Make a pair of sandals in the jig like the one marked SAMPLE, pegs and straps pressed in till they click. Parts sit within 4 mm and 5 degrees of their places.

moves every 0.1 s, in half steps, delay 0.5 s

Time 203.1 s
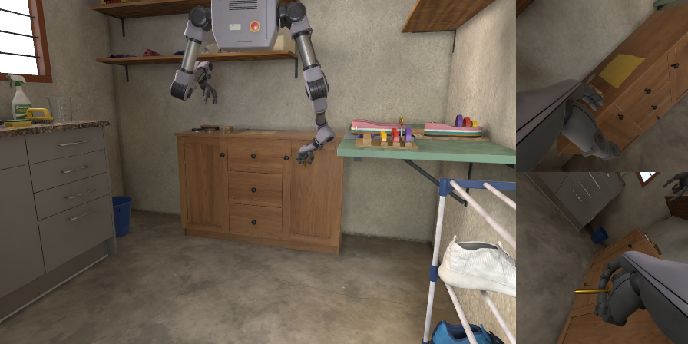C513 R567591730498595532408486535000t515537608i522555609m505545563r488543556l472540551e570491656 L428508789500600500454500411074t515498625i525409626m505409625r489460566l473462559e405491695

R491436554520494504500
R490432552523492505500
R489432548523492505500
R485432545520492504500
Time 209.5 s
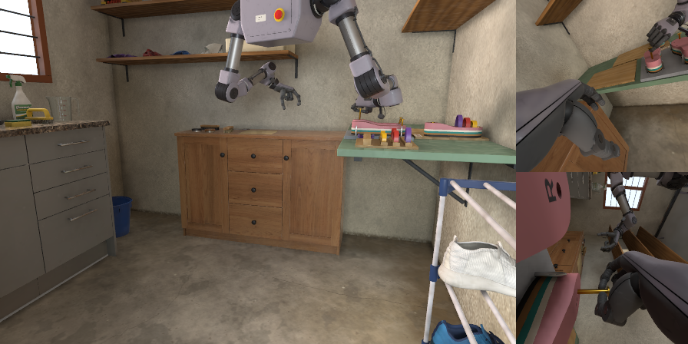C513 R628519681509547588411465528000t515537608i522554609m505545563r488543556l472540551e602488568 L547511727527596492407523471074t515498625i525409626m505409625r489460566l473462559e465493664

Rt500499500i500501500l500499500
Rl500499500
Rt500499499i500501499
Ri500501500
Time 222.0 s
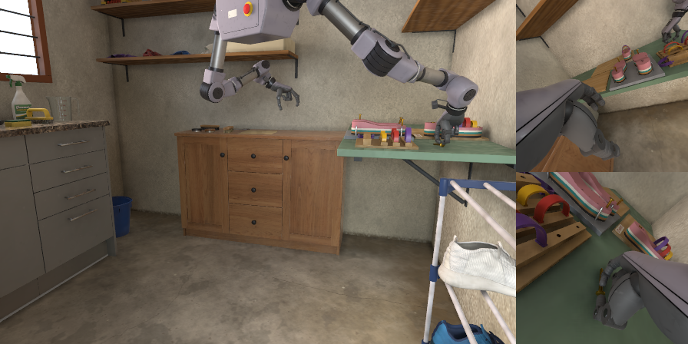C513 R675545570500600496522504598006t516532608i522562609m505543571r489540563l473538557e598470530 L541511699525596487404523487074t515498625i525409626m505409625r489460566l473462559e449493651

R497494497505532503500
R497498499505536503500
R501496497505536503500
R499496498507536502500
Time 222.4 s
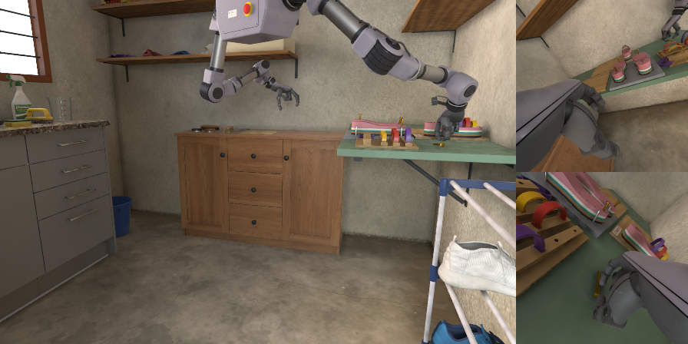C513 R675540570500600496524504597007t516532608i522563610m505543574r489540566l473538559e597469528 L541511699525596487404523487074t515498625i525409626m505409625r489460566l473462559e449493651

R499498498506536500500
R497498499504534501500
R497498499505534503500
R499498496505536503500
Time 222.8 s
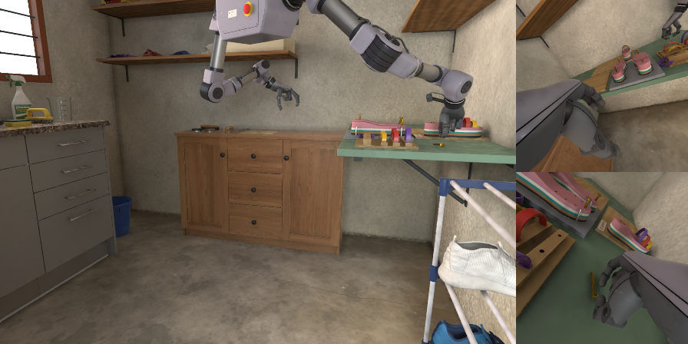C513 R675538569497600501550501587006t516532608i522561610m505543574r489540566l473538559e593468519 L541511699525596487404523487074t515498625i525409626m505409625r489460566l473462559e449493651

R499496498507536502500
R497496499506536500500
R497498499504534501500
R497498499505536503500
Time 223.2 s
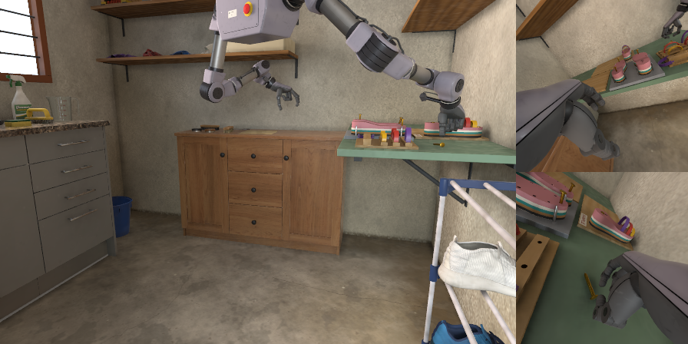C513 R674538569497600505569498573006t516532608i522561610m505543574r489540566l473538559e589468516 L541511699525596487404523487074t515498625i525409626m505409625r489460566l473462559e449493651

R499498498505536503500
R497498499507536502500
R497498499507536502500
R497498499505536503500
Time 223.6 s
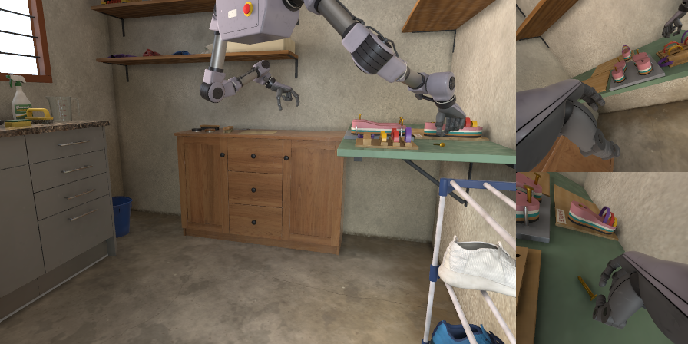C513 R674537569498599510586496552006t516532608i522561610m505543574r489540566l473538559e585470514 L541511699525596487404523487074t515498625i525409626m505409625r489460566l473462559e449493651

R497496499505536503500
R499496498504536501500
R499498498504536501500
R497498499505534503500
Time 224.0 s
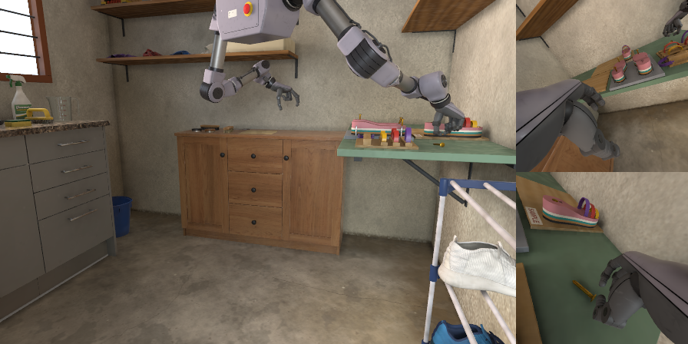C513 R674536568500599515596496527006t516532608i522561610m505543574r489540566l473538559e581473515 L541511699525596487404523487074t515498625i525409626m505409625r489460566l473462559e449493651

R497498499505530503500
R499498498503524501500
R498498501503514501500
hold
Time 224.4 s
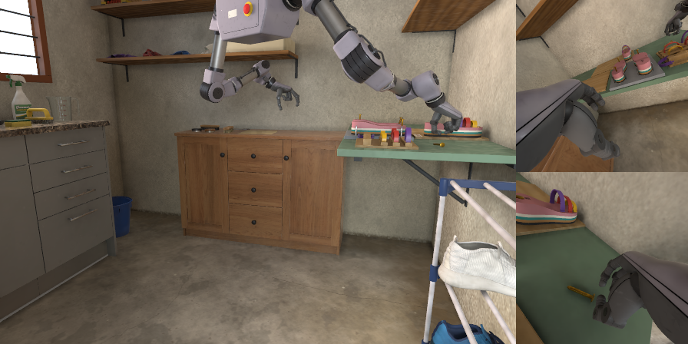C513 R674535568503598519600497499006t516532608i522561610m505543574r489540566l473538559e578476517 L541511699525596487404523487074t515498625i525409626m505409625r489460566l473462559e449493651

hold
hold
hold
R503512508509500501500
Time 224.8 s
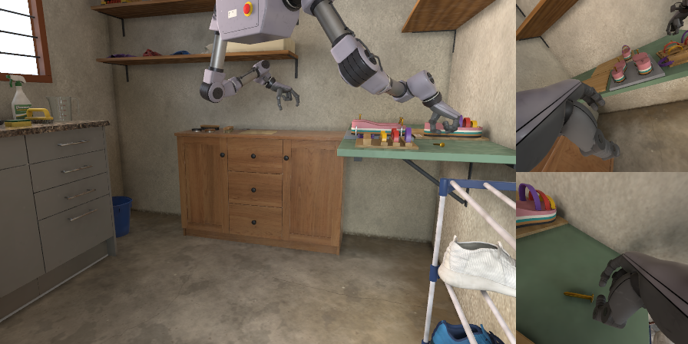C513 R673535568506598521598499478006t516532608i522561610m505543574r489540566l473538559e576479520 L541511699525596487404523487074t515498625i525409626m505409625r489460566l473462559e449493651

R505522515519500500500
R506528519525500500500
R506530517523498501500
R503532509515498501500
R501532502506500500500
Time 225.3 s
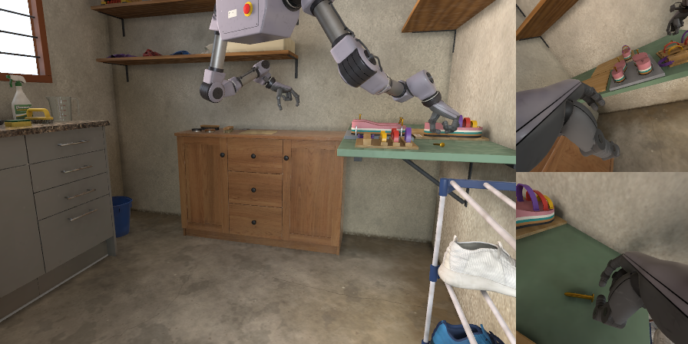C513 R673535568506597522598499478006t516532608i522561610m505543574r489540566l473538559e576479520 L541511699525596487404523487074t515498625i525409626m505409625r489460566l473462559e449493651

R499532498
R501526497
R501516497
R500504500
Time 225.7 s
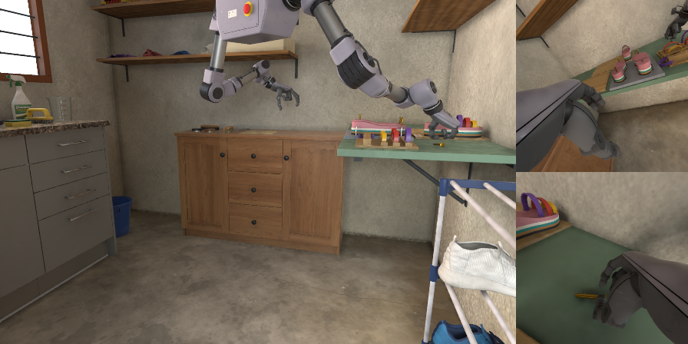C513 R674541573505592538598504479006t516532608i522561610m505543574r489540566l473538559e576480522 L541511699525596487404523487074t515498625i525409626m505409625r489460566l473462559e449493651

hold
hold
Ri500498500
Rt499503501i499495500
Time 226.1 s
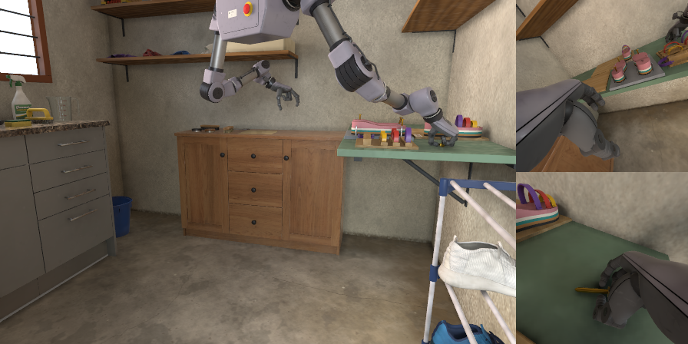C513 R675547573505592539598504479006t516532608i522561610m505543574r489540566l473538559e575482526 L541511699525596487404523487074t515498625i525409626m505409625r489460566l473462559e449493651

hold
Rt500504500i500495500
Rt500503500i500495500
Rt500503500i500495500
Rt500499500i500499499
Rt500502498i500498497m500500498r500500499l500500499
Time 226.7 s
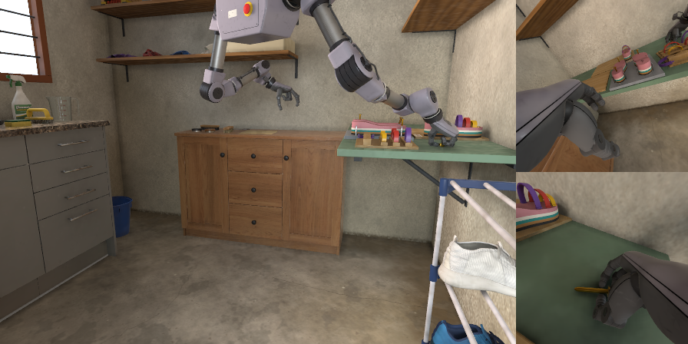C513 R675548573505592539598504479005t516532608i522559610m505543574r489540566l473538559e575482526 L541511699525596487404523487074t515498625i525409626m505409625r489460566l473462559e449493651

Rt500503498i500496497m500500497r500500497l500500497
Rt500502499i500498499m500500497
Rm500500497r500500497
Rm500500497r500500497l500501498
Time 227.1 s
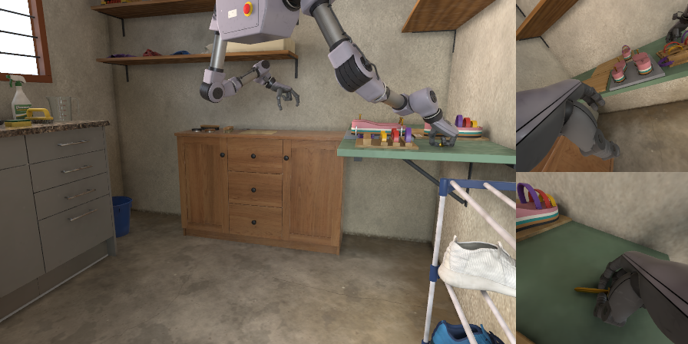C513 R674547573505592539598504479000t516535608i521554610m505543574r489540566l473538559e575482526 L541511699525596487404523487074t515498625i525409626m505409625r489460566l473462559e449493651

Rm500500497r500501498
R500498500
R500484500
R500468500
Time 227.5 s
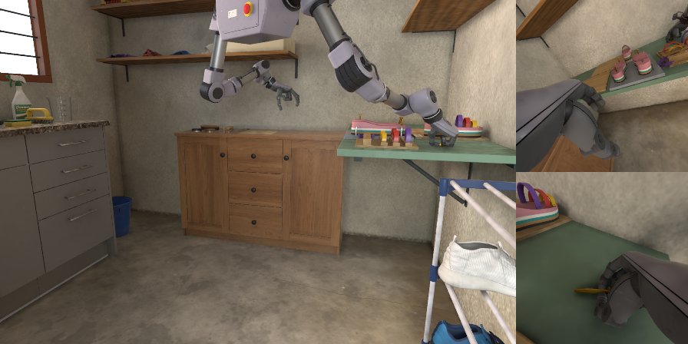C513 R674548573505592539598504479000t516536607i521554609m505544571r489540563l473538557e575482526 L541511699525596487404523487074t515498625i525409626m505409625r489460566l473462559e449493651

R502460499
R500458500
R500458500
R500460500
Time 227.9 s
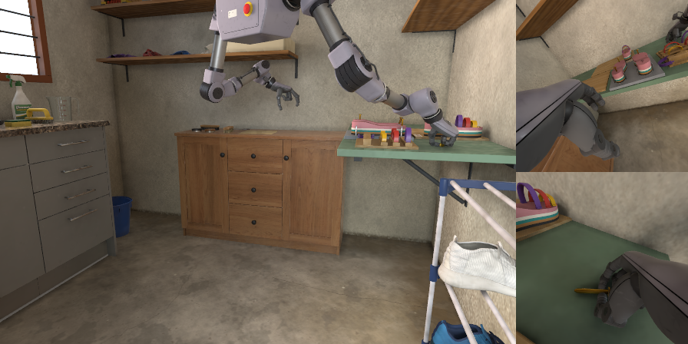C513 R674547573505592539598504479000t515535607i521554609m505544568r489541561l473539555e575482525 L541511699525596487404523487074t515498625i525409626m505409625r489460566l473462559e449493651

R500460500
R500460500
R500460500
R500460500
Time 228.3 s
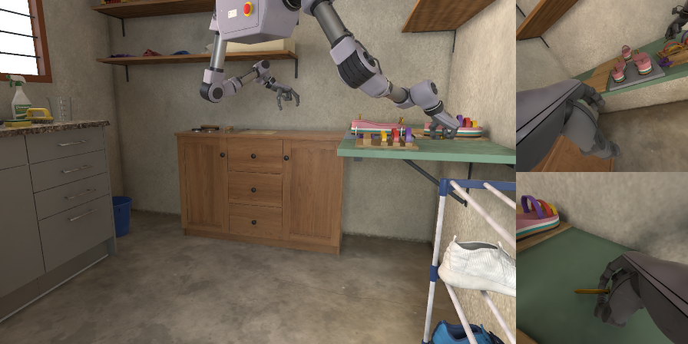C513 R674538572505592539598504479000t515535608i521554609m505544568r489541561l473539555e577478519 L541511699525596487404523487074t515498625i525409626m505409625r489460566l473462559e449493651

R502460499
R501456502
R499450504499498498500
R495448510499494496500
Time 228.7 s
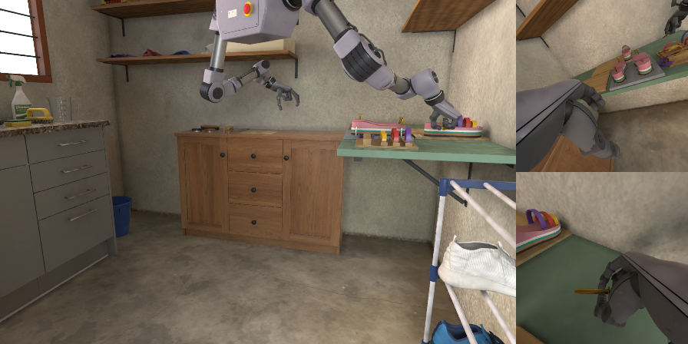C513 R674529572505592539598504479000t515535608i521554609m505544568r489541561l473539555e579473514 L541511699525596487404523487074t515498625i525409626m505409625r489460566l473462559e449493651

R489454525494486489500
R484468539489480480500
R479484549485476475500
R477496550485474475500
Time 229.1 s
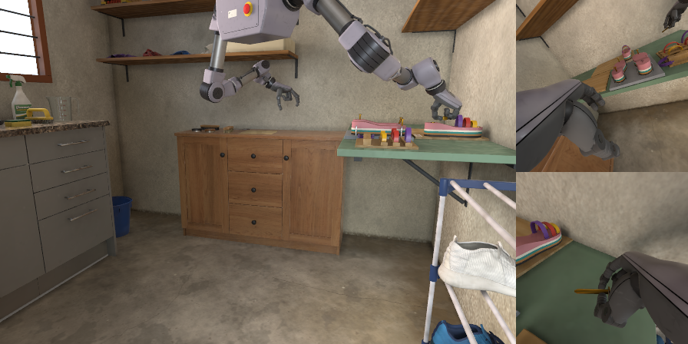C513 R674521572505592539598504479000t515535608i521554609m505544568r489541561l473539555e581468510 L541511699525596487404523487074t515498625i525409626m505409625r489460566l473462559e449493651

R479500549487474475500
R478500547487476475500
R477500550487474475500
R476502548487474475500
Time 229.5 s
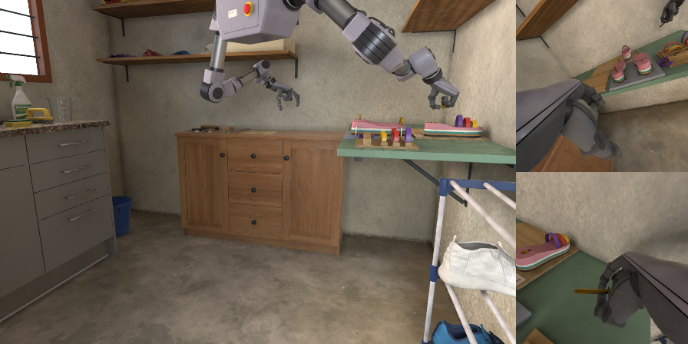C513 R672511579511593534599492490000t515535608i521554609m505544568r489541561l473539555e580468509 L541511699525596487404523487074t515498625i525409626m505409625r489460566l473462559e449493651

R478502547487476475500
R478502547487476475500
R479502549487474475500
R478502547485474475500
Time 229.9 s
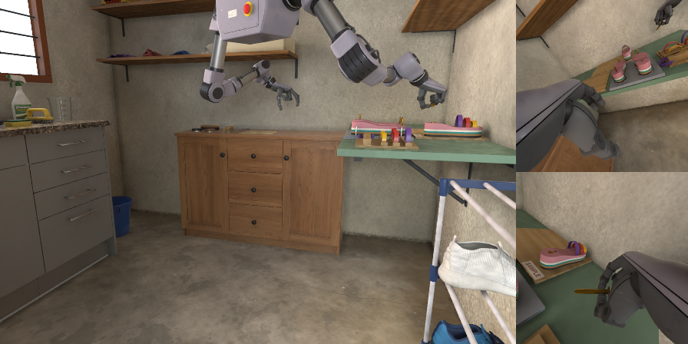C513 R668511588521594528597475508000t515535608i521554609m505544568r489541561l473539555e574477516 L541511699525596487404523487074t515498625i525409626m505409625r489460566l473462559e449493651

R477502546485474475500
R478502547487474475500
R477502546487476475500
R477502546487476475500
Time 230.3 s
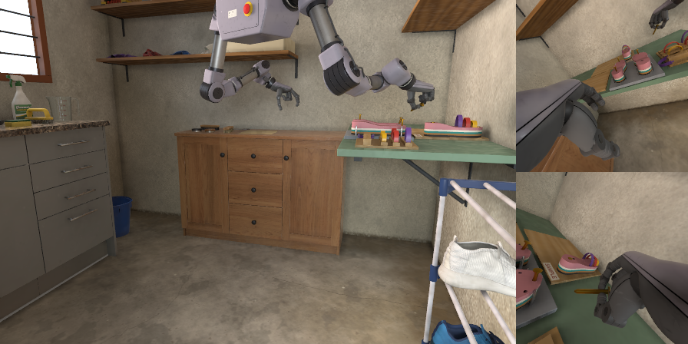C513 R664511598534591524587460529000t515535608i521554609m505544568r489541561l473539555e565486526 L541511699525596487404523487074t515498625i525409626m505409625r489460566l473462559e449493651

R478502547487474475500
R480502547488474477500
R479502545486474477500
R479502545485474475500t501503500i500497499r500501499l500500499
